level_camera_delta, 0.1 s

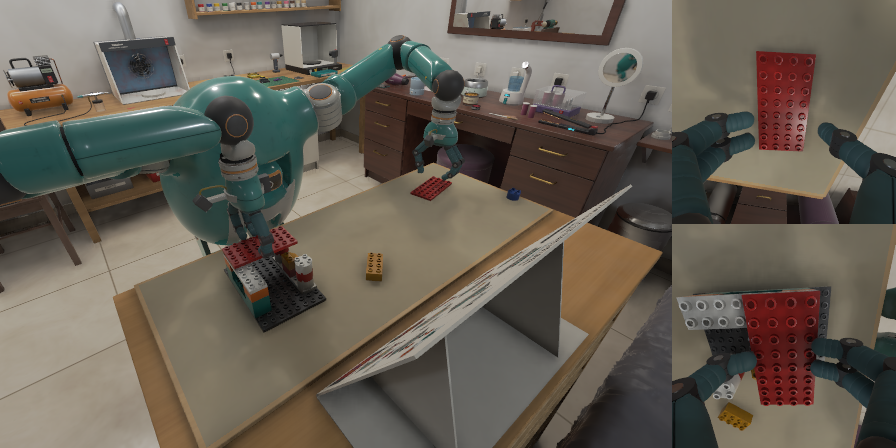R -159 392 516, 3 100 -2, -57 3 82, 49, tips 0 -34 131, 12 32 131, -12 32 131. L 269 428 883, 0 100 0, -75 0 66, 61, tips 0 42 142, 12 -35 136, -12 -36 136. Base. Camera 1334, -1 56 83, 100 2 0

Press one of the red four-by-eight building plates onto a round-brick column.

R500503500500500500485t500509497i500493498m500494499 L500500500500500500494t500495493i500501498m500501498 B500500500
